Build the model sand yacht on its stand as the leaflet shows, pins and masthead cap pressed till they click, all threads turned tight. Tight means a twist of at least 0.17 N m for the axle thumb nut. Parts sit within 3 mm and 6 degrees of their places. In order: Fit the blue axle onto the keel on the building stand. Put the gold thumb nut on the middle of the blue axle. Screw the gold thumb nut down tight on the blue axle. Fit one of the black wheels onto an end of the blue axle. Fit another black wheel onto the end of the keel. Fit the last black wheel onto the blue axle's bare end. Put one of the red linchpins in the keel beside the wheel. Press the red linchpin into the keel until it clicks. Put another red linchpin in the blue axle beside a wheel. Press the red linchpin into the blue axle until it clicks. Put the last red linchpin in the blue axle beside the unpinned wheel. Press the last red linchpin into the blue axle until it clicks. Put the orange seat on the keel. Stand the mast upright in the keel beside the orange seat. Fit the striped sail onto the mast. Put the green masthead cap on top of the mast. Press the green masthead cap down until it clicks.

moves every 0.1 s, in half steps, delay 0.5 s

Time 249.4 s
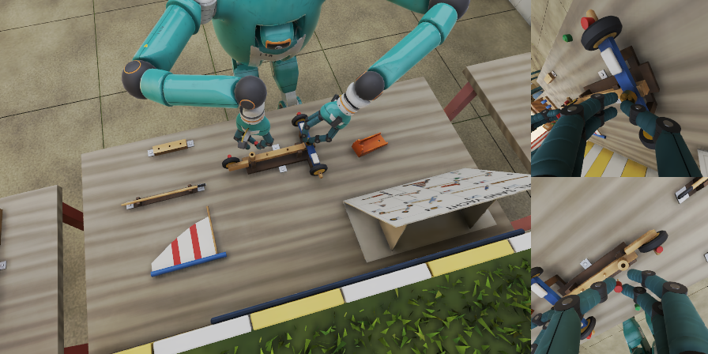C567 R487698362500600500405500532010t500487644i512519647m488509647e418655385 L530706374445582484582549470003t500510645i512490647m488490647e614640434

R594490465503446502500e602476485
R600492462502444501500e612482492
R604498460502442501500
R604510460502440501500
R601518461502442501500
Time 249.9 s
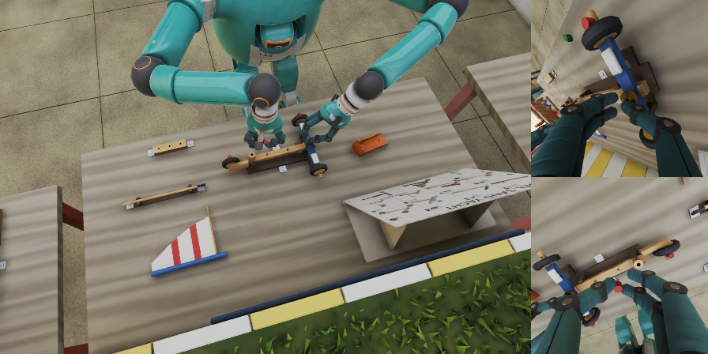C567 R500691357499600502400499507010t500487644i512519647m488509647e432648381 L530706374445582484582549470003t500510645i512490647m488490647e614640434

R585526467501450498500
R571534472501458498500
R546542480500470500500
R524546489
R506536494498496499500
